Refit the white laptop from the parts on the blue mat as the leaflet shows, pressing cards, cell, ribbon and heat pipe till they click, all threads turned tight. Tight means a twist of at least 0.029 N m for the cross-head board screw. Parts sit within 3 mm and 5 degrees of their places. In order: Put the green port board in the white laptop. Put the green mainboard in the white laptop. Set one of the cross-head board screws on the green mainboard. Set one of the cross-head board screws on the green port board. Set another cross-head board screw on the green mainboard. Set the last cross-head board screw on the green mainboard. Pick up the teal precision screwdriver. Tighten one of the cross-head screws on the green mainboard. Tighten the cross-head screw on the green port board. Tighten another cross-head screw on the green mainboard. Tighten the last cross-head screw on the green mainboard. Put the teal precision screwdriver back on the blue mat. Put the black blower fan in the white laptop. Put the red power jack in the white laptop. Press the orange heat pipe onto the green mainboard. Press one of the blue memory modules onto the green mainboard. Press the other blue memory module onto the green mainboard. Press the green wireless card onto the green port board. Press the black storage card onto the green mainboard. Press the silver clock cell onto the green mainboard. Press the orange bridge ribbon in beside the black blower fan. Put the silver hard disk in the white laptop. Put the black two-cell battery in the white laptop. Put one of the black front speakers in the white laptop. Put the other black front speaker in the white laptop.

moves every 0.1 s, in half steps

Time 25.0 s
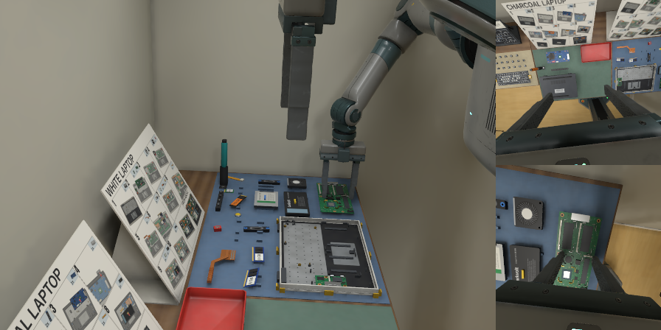C523 R574681623500600500600500495070e621546644 L517558429500600500500500600128e547503350

R503478497
R498458490
R482442455
R464438414
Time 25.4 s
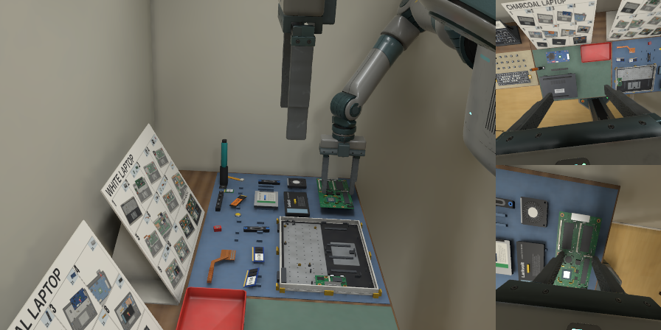C523 R573675620500600500600500495070e623543644 L518558429500600500500500600128e547503350

R446448372
R435462351
R430478338e392560490
R428488334e371568481
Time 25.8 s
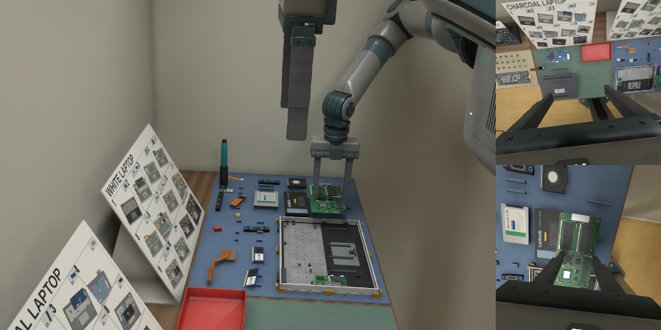C523 R563670596500600500600500495070e614549643 L517558429500600500500500600128e547503350

R425496335e349570468
R428502334
R430510336
R433514341
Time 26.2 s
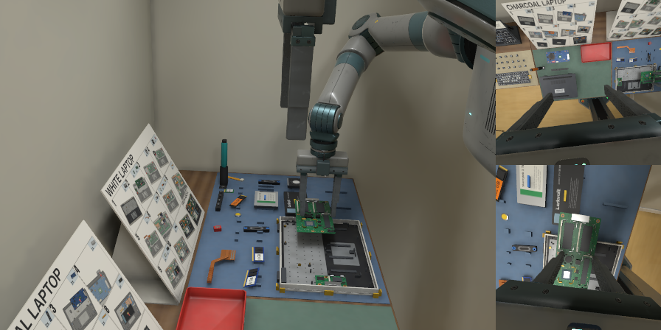C523 R552670573500600500600500495070e590561637 L517558429500600500500500600128e547503350

R441518360499500502500
R452520384
R469524421
R485526455
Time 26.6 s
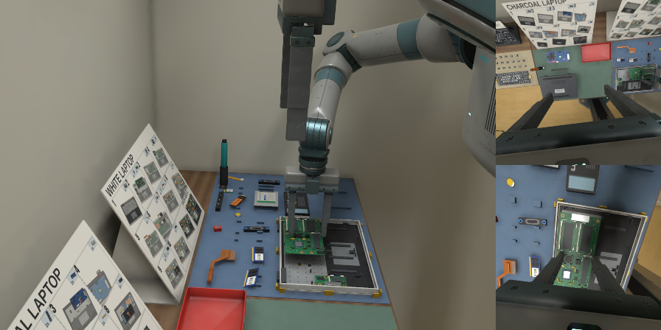C523 R543674552500600500600500495070e571571626 L517558428500600500500500600128e547503350

R495520481
hold
hold
hold
hold
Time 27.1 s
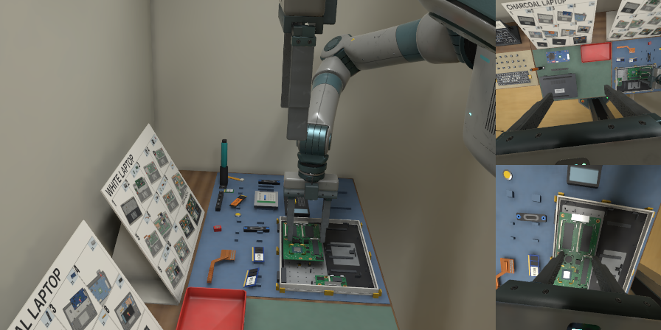C523 R543677551500600500600500495070e569574624 L518558429500600500500500600128e547503350

R500500500504500501500
R500504500512500502500
R500508500514500501500
R500512500514500501500
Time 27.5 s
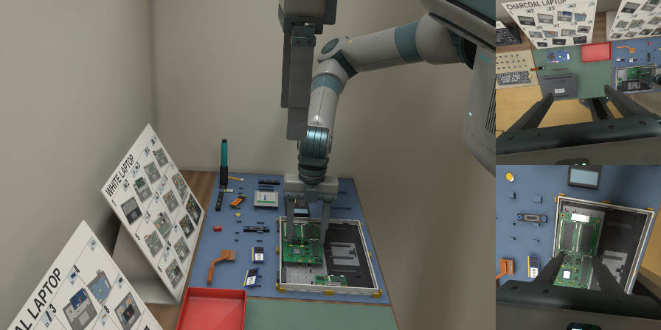C523 R543677551499600504600501495070e567575622 L517558429500600500500500600128e547503350

R501512498
R503512500
hold
hold
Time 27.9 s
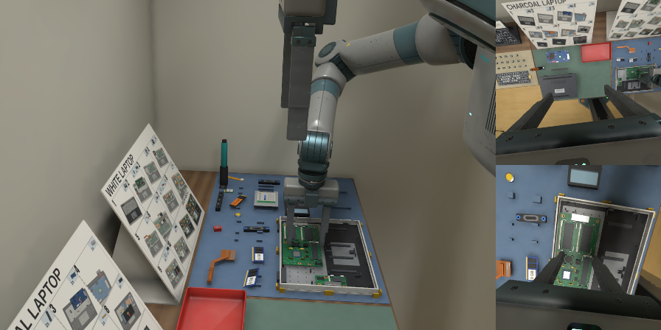C523 R543679551499600508600501495070e565577620 L518558428500600500500500600128e547503350

R501498498
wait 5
R501498498500500500510
R501498498500500500505
hold
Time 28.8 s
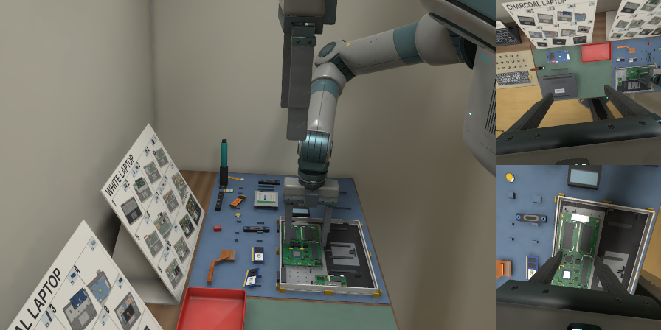C523 R542679551499600508600501495075e565577620 L518558429500600500500500600128e547503350

hold
R503498500
R503482500
R499466504
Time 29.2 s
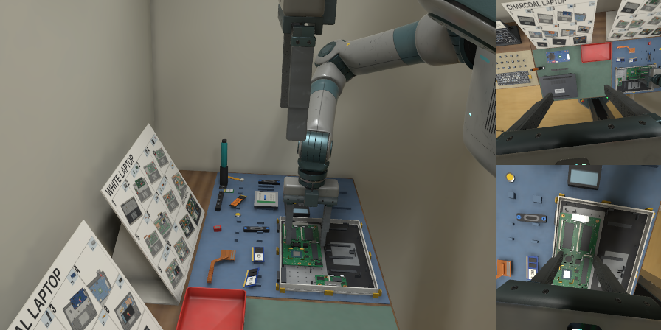C523 R542678551499600508600501495075e565577620 L517558429500600500500500600128e547503350

R476454530
R447454563497500500500
R418460596
R402470616496500499460
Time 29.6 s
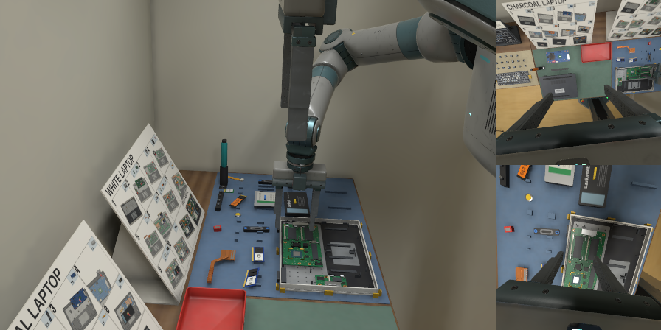C523 R534671561500600507600501495075e568570625 L517558428500600500500500600128e547503350

R394478625496500499460
R392484628496500502460
R389490629496500502479
R389496629496500502500e496482502
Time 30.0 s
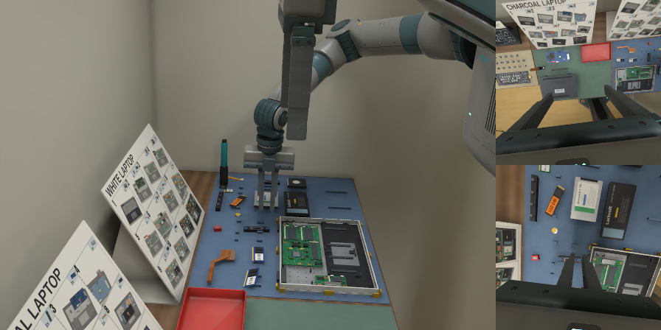C523 R518670579500600504600500495018e573564629 L517558429500600500500500600128e547503350

R389502629e481488492
R390506630496500502500
R394512625
R398514621497500503500
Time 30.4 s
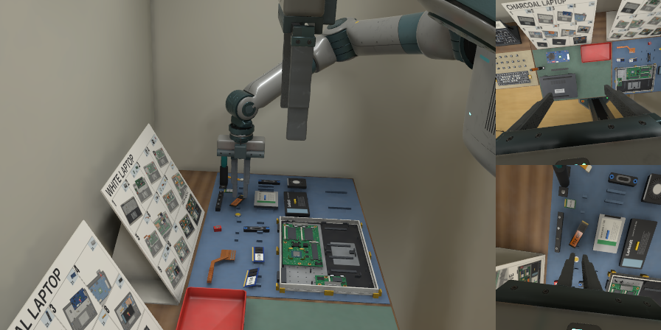C523 R498671602500600501600500495018e569563627 L517558429500600500500500600128e547503350

R412516603499500502500
R425516586499500502500
R452520556
R473524530
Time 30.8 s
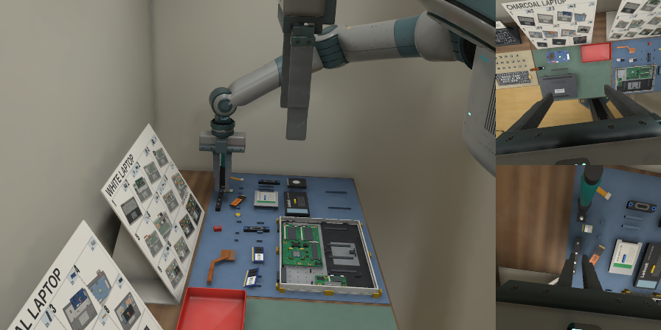C523 R486674615500600499600500495018e562567622 L517558429500600500500500600128e547503350

R491520511
hold
hold
hold
hold
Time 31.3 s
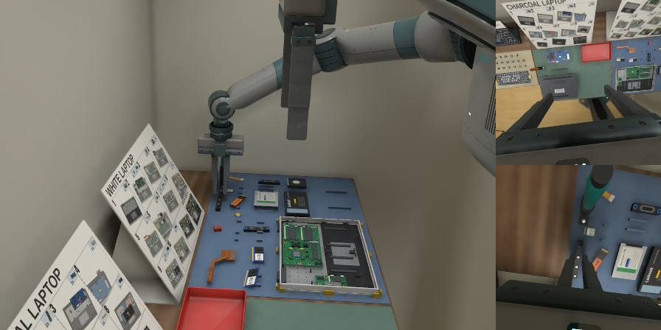C523 R485676616500600500600500495018e561569620 L518558429500600500500500600128e547503350

R501504498500502500493
R500510497
R500512497
R503512497
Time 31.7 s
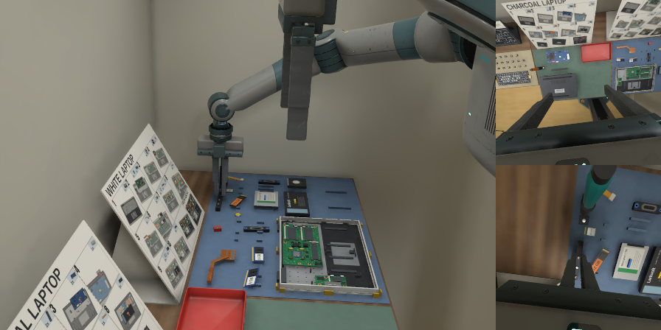C523 R485678616500600500600500494011e561570620 L517558429500600500500500600128e547503350

hold
R503502500502500501500
R501498498
hold
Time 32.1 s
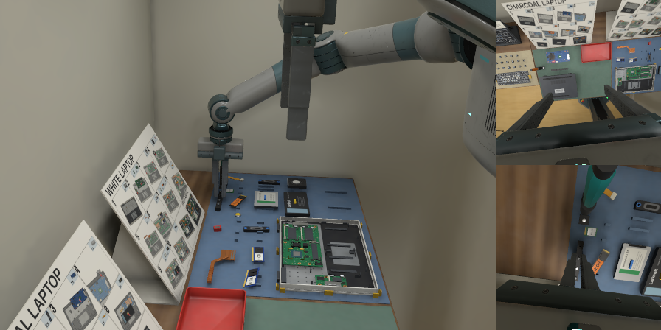C523 R485679616500600500600500494011e560570619 L517558429500600500500500600128e547503350

hold
hold
R501496498500500500497
hold
hold
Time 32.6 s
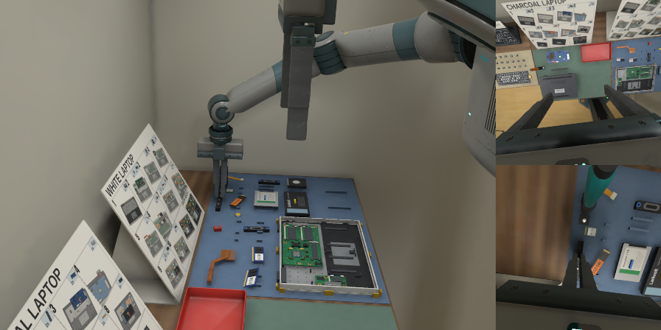C523 R485679616500600500600500494006e560570619 L517558429500600500500500600128e547503350

hold
R504498498500500500495
hold
hold
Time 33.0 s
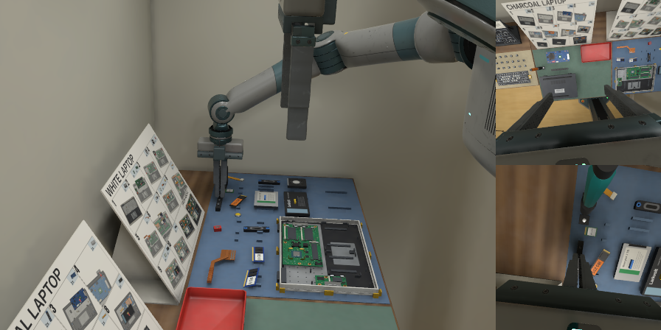C523 R485679616500600500600500494005e560570619 L517558429500600500500500600128e547503350

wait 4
R501492498
R503486497
R503470497
R509456489e506472512
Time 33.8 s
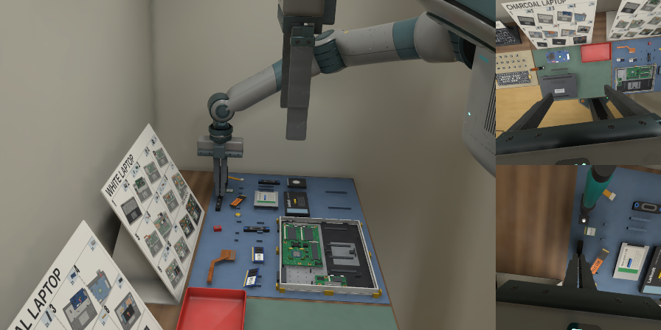C523 R485677616500600500600500494005e561569620 L517558429500600500500500600128e547503350

R526454454
R552462413
R569472379
R582480360
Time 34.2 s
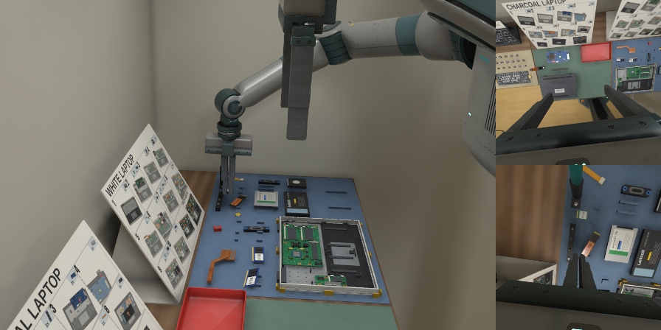C523 R493672603499600501600501494005e565564624 L518558429500600500500500600128e547503350

R585482353e512490510
R589486348
R589490348
R589494348
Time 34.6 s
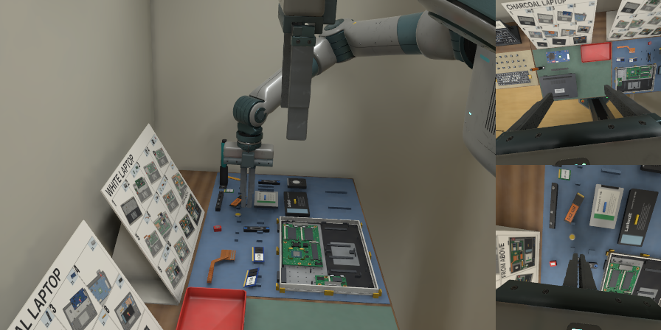C523 R505670583499600501600501494005e567563626 L517558429500600500500500600128e547503350

R589500348
R589504348e464530468
R588508350e454536458
R586510351
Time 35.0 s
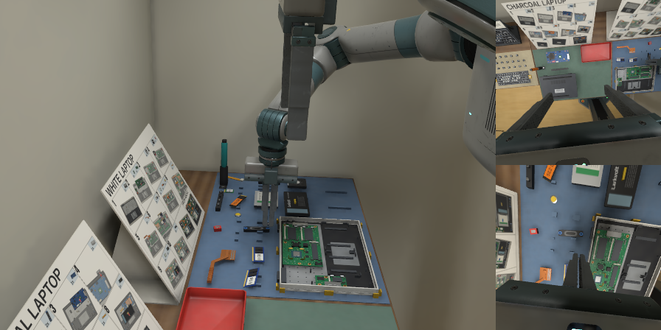C523 R519670559499600501600501494005e563568622 L517558429500600500500500600128e547503350

R587514354
R582516360
R572516378
R559518401
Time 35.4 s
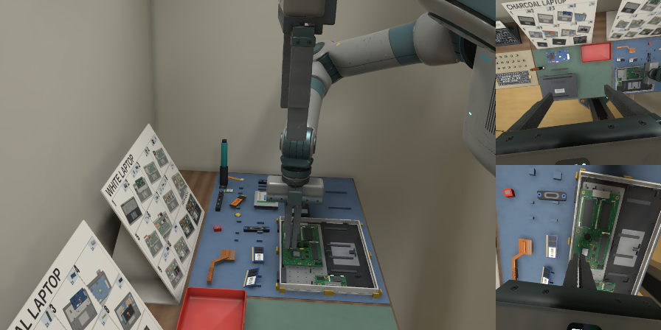C523 R533673535500600501600500494005e555577612 L517558428500600500500500600128e547503350

R540522435
R523524465
R510518485
hold
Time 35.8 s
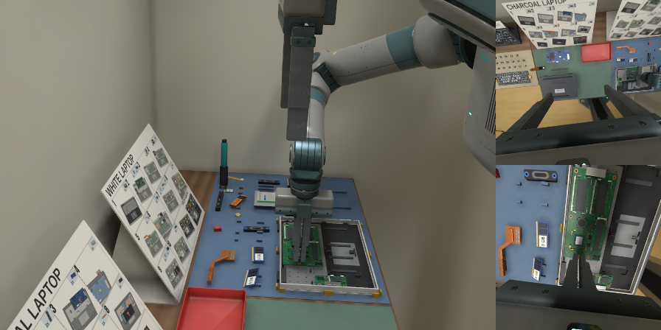C523 R537677528500600500600500494005e552582607 L517558428500600500500500600128e547503350

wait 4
R502498501
hold
hold
R502502504
R502506504
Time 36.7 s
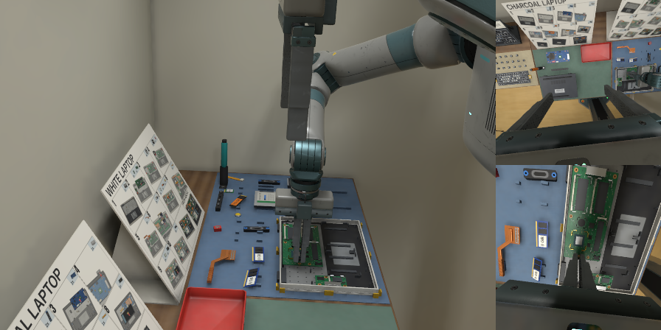C523 R537677528500600500600500494005e553583607 L517558428500600500500500600128e547503350

R502510504
R503510503
R504510501
R504508498
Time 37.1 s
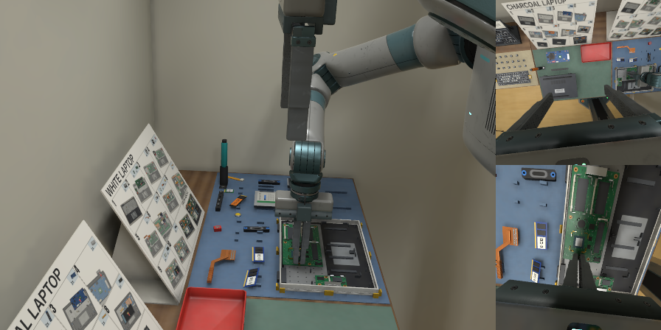C523 R537679529500600500600500494005e553583607 L517558428500600500500500600128e547503350

hold
hold
hold
R503500500
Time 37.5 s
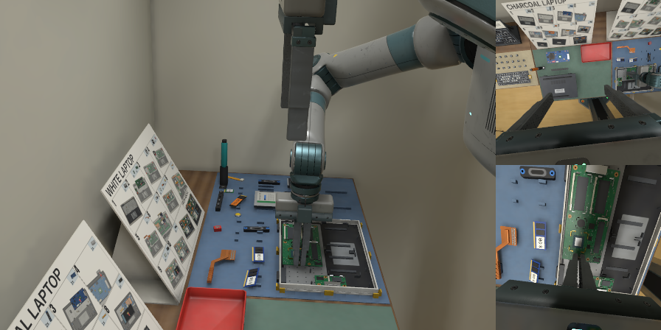C523 R537680529500600500600500494005e553584607 L517558428500600500500500600128e547503350

hold
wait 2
R503498500500500500510
R502498501500500500505
R502496501
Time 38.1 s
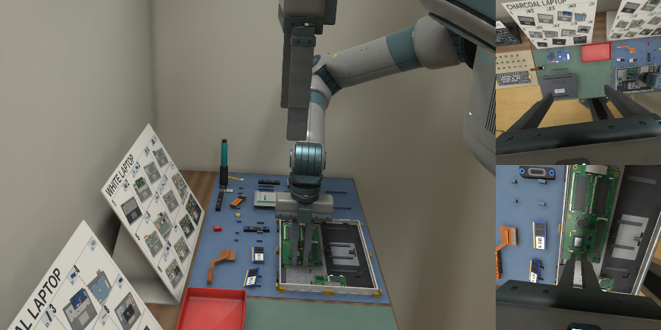C523 R537680529500600500600500494015e553584607 L517558428500600500500500600128e547503350

R502478501e490482502
R498460506500498500500e491472508
R474450538505490504500
R447452578509480505500
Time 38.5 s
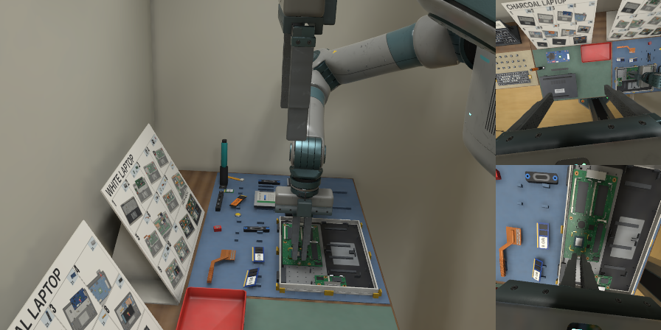C523 R536675530499600501600501496010e553580608 L517558428500600500500500600128e547503350

R423462615513472506500
R408470637515468507508
R401478646517466508500
R398484649517466508500e524444537
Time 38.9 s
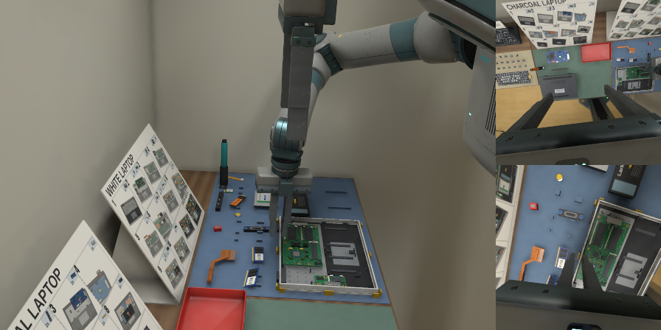C523 R522670550495600507599504512018e557570617 L517558428500600500500500600128e547503350

R397490651519466508500
R397494651521466506500
R397500651521464506500
R398504649522464505500
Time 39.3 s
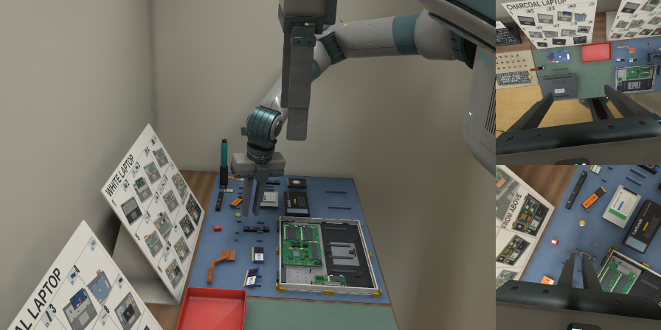C523 R505669574490598516595505532018e560563621 L517558428500600500500500600128e547503350

R401510646520466503500
R406512640520468503500
R418512621517472504500e483498489
R434514598516478503500
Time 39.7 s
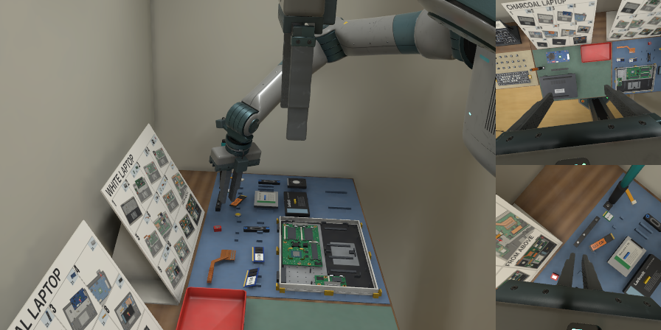C523 R489672596485596524587502548018e560562621 L517558429500600500500500600128e547503350

R456518565510484503500
R475522534
hold
R497510503
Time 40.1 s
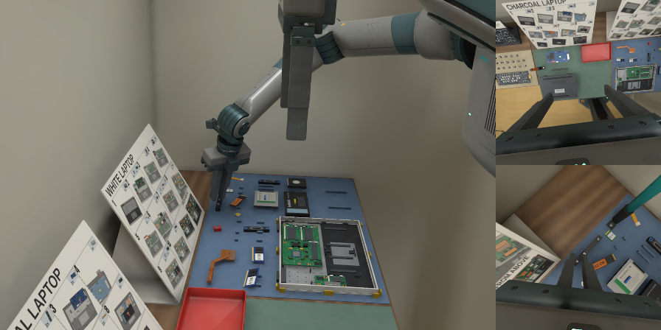C523 R483675605482595526584500554018e558563620 L517558429500600500500500600128e547503350

R502502501502500501500
hold
hold
R503498497
hold
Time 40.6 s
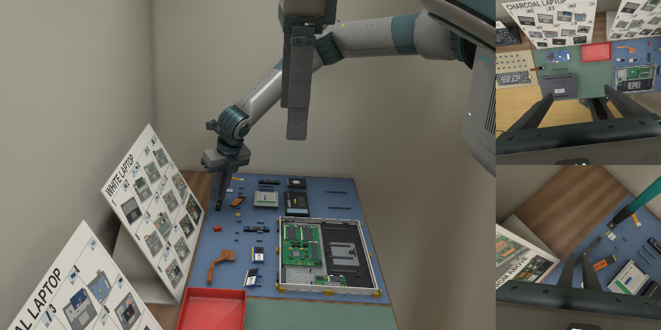C523 R483676605482595527584500554018e558563619 L517558429500600500500500600128e547503350

R502498494
hold
hold
hold
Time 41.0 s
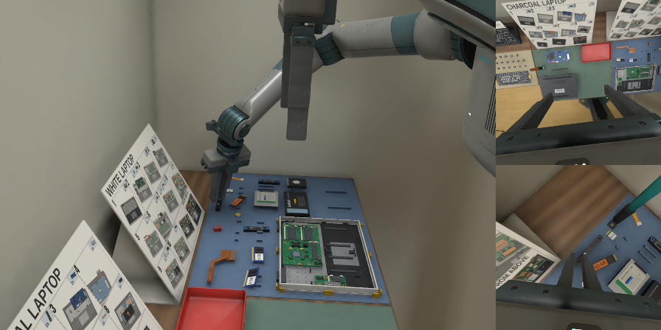C523 R483676604482595527584500554018e558563619 L517558429500600500500500600128e547503350

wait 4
R504496498
hold
hold
hold
R501504498501500498493
R501510498
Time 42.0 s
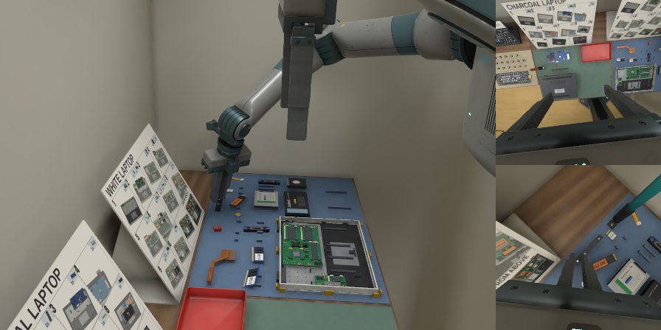C523 R483676604482595527584500554012e558563619 L517558429500600500500500600128e547503350

R501514498
R501512498
hold
hold
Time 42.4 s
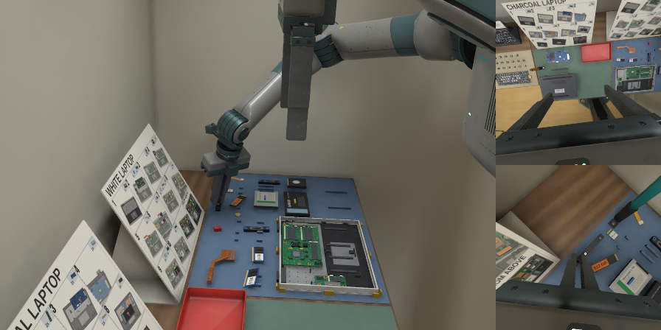C523 R483678604483595528584499554011e557565618 L517558429500600500500500600128e547503350

hold
R501498498502500501503
hold
R501498498500500500495
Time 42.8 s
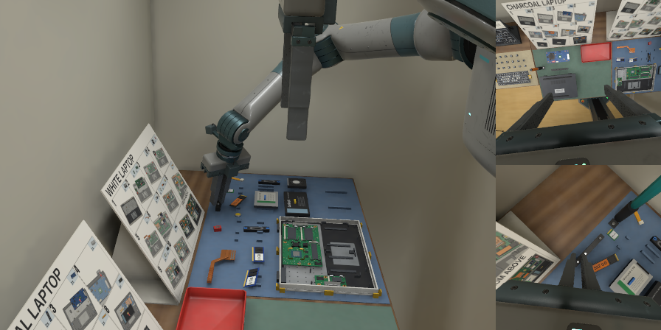C523 R483678604483594528584499554014e557565618 L517558429500600500500500600128e547503350

hold
R503498500
hold
hold
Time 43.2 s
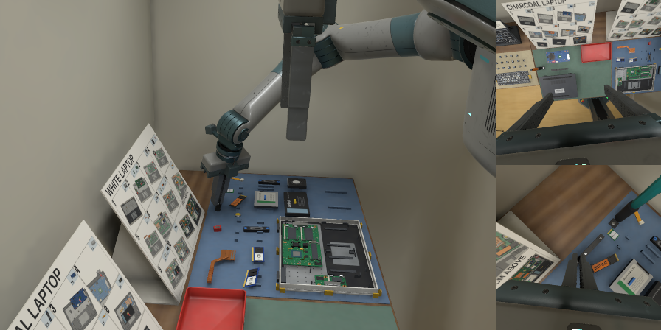C523 R483678604483595528584499554007e557565618 L517558429500600500500500600128e547503350

R504498498500500500493
hold
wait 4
R501492498
R503484497
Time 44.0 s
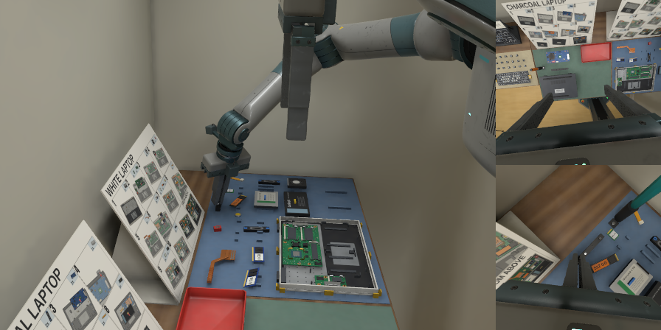C523 R483678604483595528584499554005e557565618 L517558429500600500500500600128e547503350

R504468495
R510452485
R534454448
R561464405
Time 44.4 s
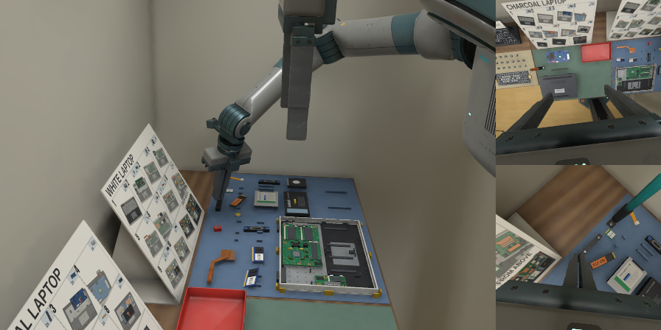C523 R485673602483595527584500555005e558562620 L517558429500600500500500600128e547503350

R586476371e492500494
R596480352e481504485
R601484345
R603486344
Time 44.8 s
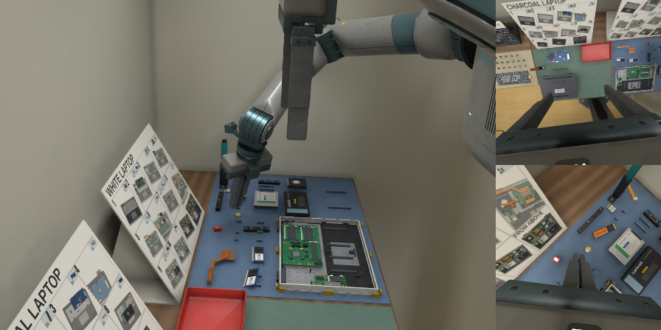C523 R499669580482594528584500555005e557562619 L518558429500600500500500600128e547503350

R604492342
R604496342
R604500342e437552421
R603504344e433558408
